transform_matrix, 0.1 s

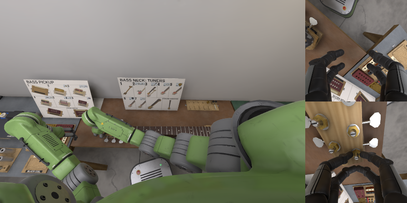R 417 239 63, 9 19 -98, -90 43 0, 13, tips 19 -13 146, 18 15 146, -18 5 143, -18 -5 143. L 385 412 134, 0 0 -100, -39 92 0, 55, tips 19 36 147, 18 -36 147, -18 -36 147, -18 35 147. Base. Head -16 57. Camera 100 -17 791, 52 -15 -84, -28 -96 0
right matrix: -0.425 -0.901 0.090 0.417 -0.881 0.435 0.188 0.239 -0.208 0.000 -0.978 0.063; gripper: 0.013; thumb: 0.019 -0.013 0.146; index: 0.018 0.015 0.146; middle: -0.018 0.005 0.143; ring: -0.018 -0.005 0.143
left matrix: -0.921 -0.391 -0.001 0.385 -0.391 0.920 -0.005 0.412 0.003 -0.004 -1.000 0.134; gripper: 0.055; thumb: 0.019 0.036 0.147; index: 0.018 -0.036 0.147; middle: -0.018 -0.036 0.147; ring: -0.018 0.035 0.147
base: 0.000 0.000 0.000
head: -0.279 0.995

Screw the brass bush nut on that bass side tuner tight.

right matrix: -0.784 -0.598 0.166 0.423 -0.585 0.801 0.124 0.235 -0.207 0.000 -0.978 0.064; gripper: 0.000; thumb: 0.019 0.005 0.138; index: 0.018 -0.012 0.133; middle: -0.018 -0.012 0.134; ring: -0.018 0.012 0.134
left matrix: -0.921 -0.391 0.000 0.386 -0.391 0.921 -0.006 0.412 0.002 -0.005 -1.000 0.134; index: 0.018 -0.035 0.146
